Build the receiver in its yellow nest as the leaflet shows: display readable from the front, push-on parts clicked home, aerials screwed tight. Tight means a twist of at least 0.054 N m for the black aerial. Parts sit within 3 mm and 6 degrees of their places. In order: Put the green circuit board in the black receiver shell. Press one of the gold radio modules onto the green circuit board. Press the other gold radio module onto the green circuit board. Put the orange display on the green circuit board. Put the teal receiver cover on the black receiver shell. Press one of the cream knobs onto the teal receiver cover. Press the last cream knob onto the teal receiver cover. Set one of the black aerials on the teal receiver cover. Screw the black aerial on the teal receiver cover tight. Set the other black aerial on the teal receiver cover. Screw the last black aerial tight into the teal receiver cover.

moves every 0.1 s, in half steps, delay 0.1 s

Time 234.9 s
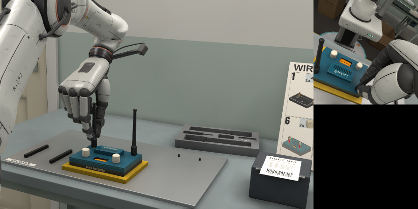C514 R462581492508600494443500418000t521555677i523580678m509564589r486561580l469559572e450503426

Rt500499500
R501498498503500499500t500498500i499502500
R501498498t500498500
Rt500496500i499504500
hold
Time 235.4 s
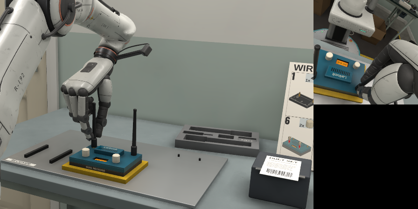C514 R462581492507600495441500420001t520551677i522583678m509564589r486561580l469559572e451502425

Rt501497500m500499502r500499501l500499501
Rt501498500i500501500m500499507r500500505l500498505
Rm500499506r500498505
Rm500499510r500497509l501498508
Rm500500506r500499506l501500505
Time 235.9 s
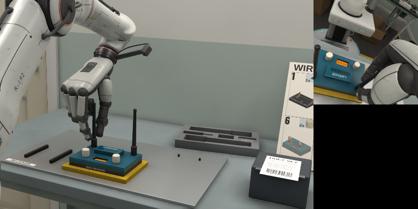C514 R462580492507600495441500420006t521548677i522586678m509562595r486559585l469557577e451502425

Rm499501506r500500505l500500504
Rm499500503r500500503l501500502
R499498497500480500500m500500503r500500503l501499503
R498498496499452502500m500500503r500500503
R498498496500426500500m500500503r500499502
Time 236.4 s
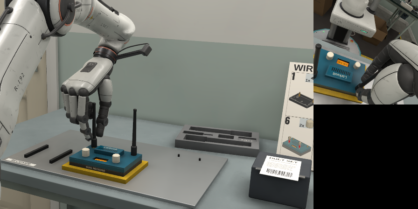C514 R462580492507600496450500413005t521547677i522586678m509562603r486558592l470556583e448502426

R499498494500406500500r500499501
R500498493498396499500
R503498492499394497500
R501496494499394497500
R503496495498396499500
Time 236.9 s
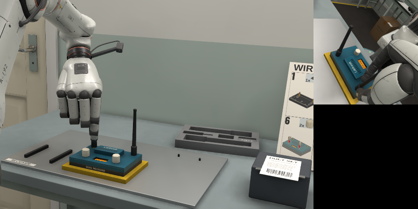C514 R462581491507600504537501407005t521547677i522586678m509562605r486557594l470556584e436491415

R503496495498396499500
R506496494501394498500
R503496495501398498500
R503498495500400500500
R504498498500402500500
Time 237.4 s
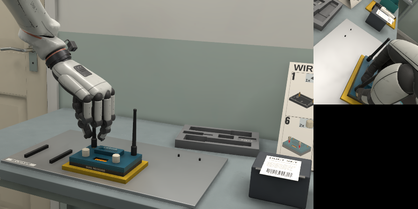C514 R463581491501600507598500479005t521547677i522586678m509562605r486557594l470556584e434477389

R504496498503404499500
R502498497503410499500
R502498497502422501500
R503498499502428501500
R503498499503436502500
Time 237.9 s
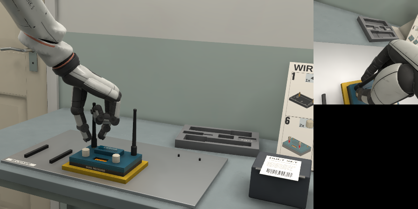C514 R463581491495600505581501558005t521547677i522586678m509562605r486557594l470556584e436473369

R501502498503446502500
R500502500502454501500
R500502500502462501500
R502502501502466501500
R503504499502468501500
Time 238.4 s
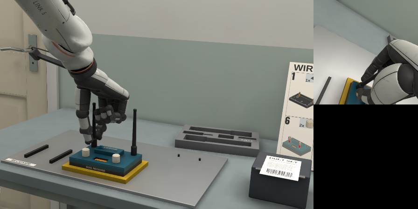C514 R463582491493600503547501588005t521547677i522586678m509562605r486557594l470556584e437473367

R500504500502468501500
R500502500502468501500
R500502500501468503500
R500502500501472503500
R500500500502482501500
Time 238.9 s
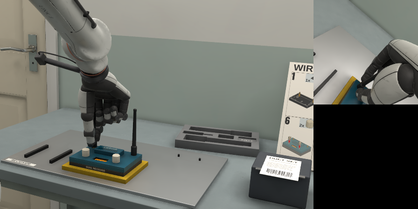C514 R463583491493600501518500598005t521547677i522586678m509562605r486557594l470556584e438473369

Rt500504500i500497500
Rt500505500i500496500
Rt500505500i500495500
Rt500505500i500501500
Rt501505498i501495498r500500499
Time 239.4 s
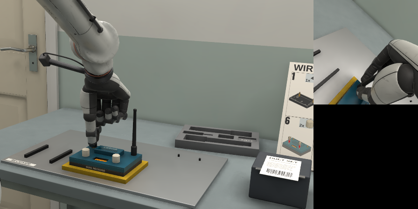C514 R463583491493600501513500599001t521552677i522585679m509562605r486557594l470556584e438473369

Rt501511496i502488496m500500496r500501496l500501497
Rt502516494i503481494r500500496l501500496
Rm500500495r500500496l501501496
Rt502516494m500500495r500500496l501501496
Rr500500496
Rm500500496r500501496l500501497
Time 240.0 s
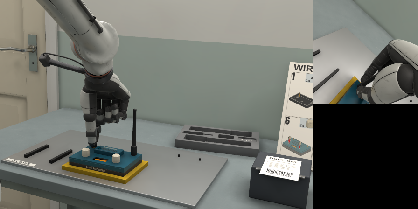C514 R463583492493600501513500599000t522552676i523583678m509562599r486557588l470557579e438473370

Rt501517495m500500496r499501496l500501497
hold
R499498497500504500500m500500496r499501496l500501497
R499500497500514500500m500500496l500501497
R499498497500526500500
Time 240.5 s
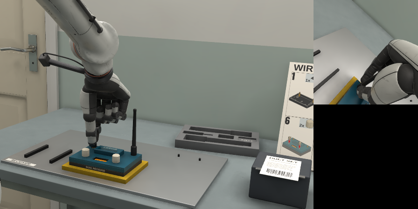C514 R463583491493600501516500599000t521552676i523583678m509563593r486558582l469559574e438473369

R501498498498530499500m500501497r500502498
R501498498498530499500
R501498498500532500500
R502498497501532498500
R502498497499532497500t504517494m500500499r500501499
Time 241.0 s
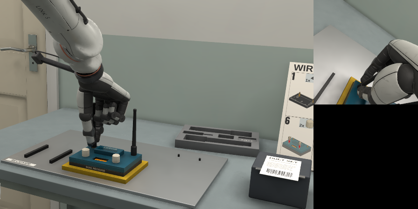C514 R463583492492600503543500590000t520552676i523583678m509564590r486560580l469559573e437473367

R501498498498536499500
R501498498498540499500
R501496498501550498500
R501496498501562498500
R501496498499572497500
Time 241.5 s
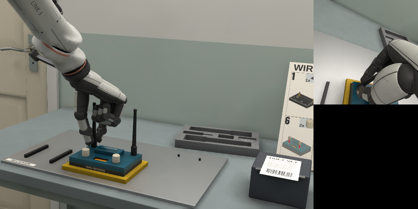C514 R462583491494600506575500566000t521552676i523583678m509564589r486561579l469559572e436473370

R500498500499580497500
R500500500498588499500
R500500500498596499500
R497500501498600499500
R497500501497602501500
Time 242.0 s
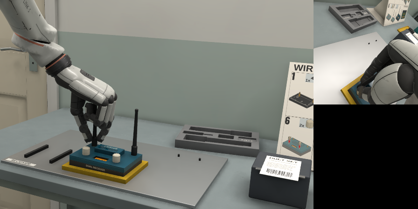C514 R463582491501600509600500490000t521552676i523582678m509564589r486561579l469559572e434478392

R499502502497606501500
R499502502499602502500
R497502501499588502500
R500500500498566503500
R500500500498544503500
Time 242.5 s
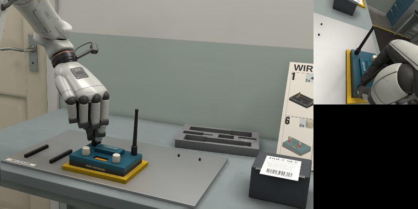C514 R462583492508600504554500416000t520552676i523582678m509564589r486561579l469559572e436491415

R500500500501530503500
R498500499501530503500
R500498500501534503500t506516495i502484494
R502498501501536503500
R500498500500534500500
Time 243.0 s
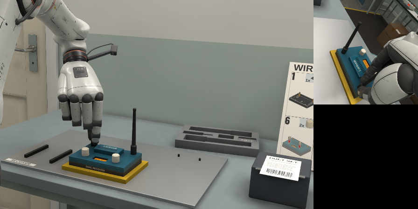C514 R462583492508600502523500403000t519553676i523583678m509564589r486561579l469559572e439497421

R500498500500526500500
R500498500502516501500
R499498497502512501500
R499498497501512503500
R500498500499512502500t508516495
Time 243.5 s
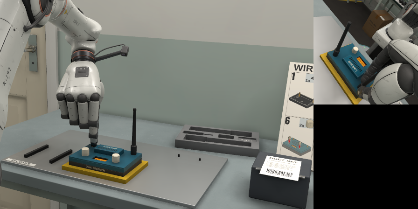C514 R462583492508600500504500400000t519553676i522583678m509564589r486561579l469559572e442499424

R500498500500512500500
R500498500502512501500
R501498498500496500500
hold
hold
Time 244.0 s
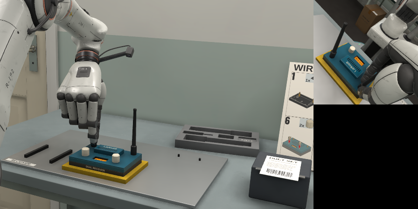C514 R463583492508600499500499400000t519553676i523582678m509564589r486561579l469559572e442500424

hold
hold
R499496497502510501500
R499496497502518501500t509517495
R498496499502524501500
R500496500500530500500
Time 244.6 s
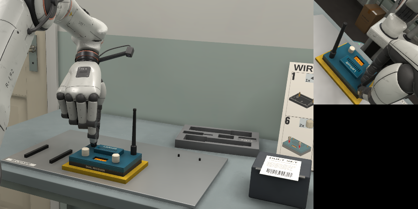C514 R463583492508600499491500400000t519552676i523582678m509564589r486561579l469559572e444500425

R500496500500534500500
R500498500502532501500
R498496499502526501500
R498496499502520501500
R497496501501512503500
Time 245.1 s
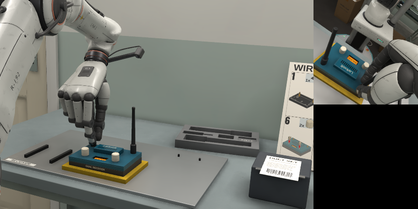C514 R463583492508600497465500406000t523553676i523582678m509564589r486561579l469559572e447502426

hold
hold
R499498497500500500500t503515495
hold
Rt500513495
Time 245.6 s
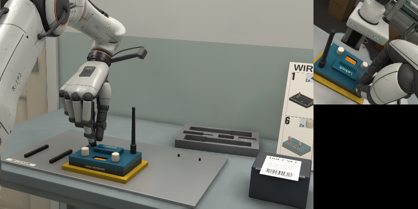C514 R463583492508600496462500408000t526555676i523582678m509564589r486561579l469559572e448502426

hold
Rt499511496i502487495
Rt500505499i501494499
R494496501502500501500t501500500i500501500
Rt500499500
Rt500498500i500501500
Rt499498500i500501500
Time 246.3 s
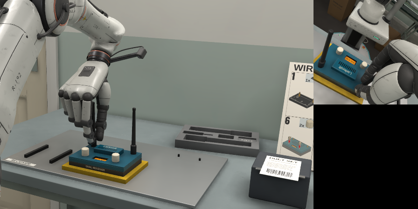C514 R463583492507600497462500408001t527552676i523585678m509564589r486561579l469559572e448502426

Rt499496500i499504500m500500501r500500501l500500501
Rt496488500i498510499m500500503r500496504l500500504
Rt495488500m500498510r500497509l500498504
Rt496492500i499504500m500499506r500498507l501497508
Rt498498500m499499510r500500504l501498505
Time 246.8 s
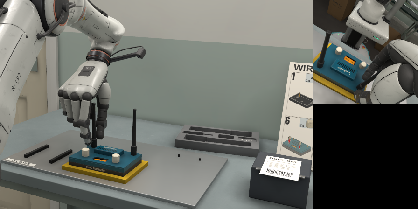C514 R462583492507600497462500408017t523540676i521595678m509562596r486557587l469557578e448502426

Rt499500500m499500508r500500503l500501504
Ri500499500m499500508r500500503l501500502
Rm500500503r500500503l500500502
Rm500500502r500500503
Rr500500503l500499502
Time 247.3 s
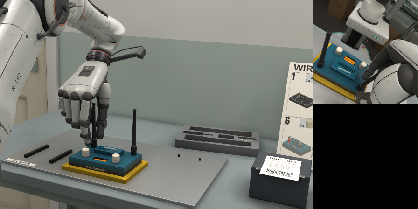C514 R462583492507600497462500408017t522540676i521594678m509561605r486557591l469557583e448502426

hold
Ri500499500l501499501
R502498497i501499500m499501500l501500501
hold
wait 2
R498490499500494500500
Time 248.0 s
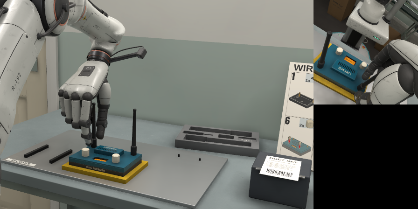C514 R463583492507600497462500408017t522540676i523593678m508562605r486557594l470556585e448502426

R497480498500480500500t500497500i500503500
R495464497501452503500t500494500i500506500
R496452495501426506500
R497440493500406507500
R501430491499392506500
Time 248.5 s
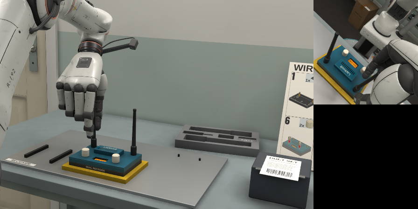C514 R462574492504600501504501400025t522534676i523599678m508562605r486557594l470556585e441496420

R504424490495386504500t500499500
R505422492494386501500
R506424494497386501500
R506430494498388499500
R503442495499424497500
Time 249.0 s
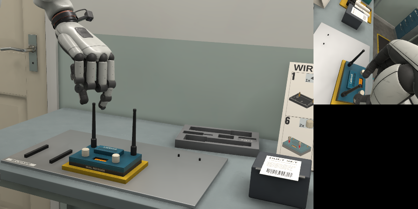C514 R462555490499600500590501456026t522533676i523599678m508562605r486557594l470556585e434479394

R501452498501470498500i499500500
R500468500
R501482498m501500500
R501490498i499500500
hold
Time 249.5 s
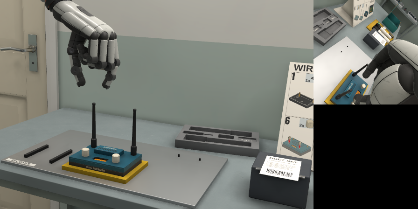C514 R463545490500600500597500478026t522533676i522599678m509562605r486557594l470556585e434477389

hold
hold
hold
hold
hold
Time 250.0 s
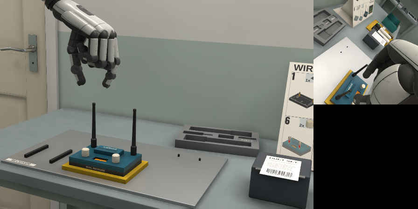C514 R462545490500600500597500478026t522533676i522599678m509562605r486557594l470556585e434477389

hold
hold
hold
hold
hold
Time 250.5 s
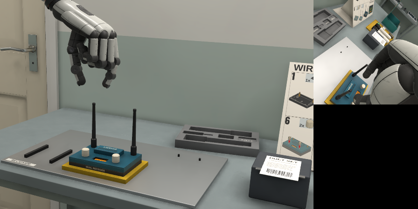C514 R462545490500600500597500478026t522533676i522599678m509562605r486557594l470556585e434477389

done
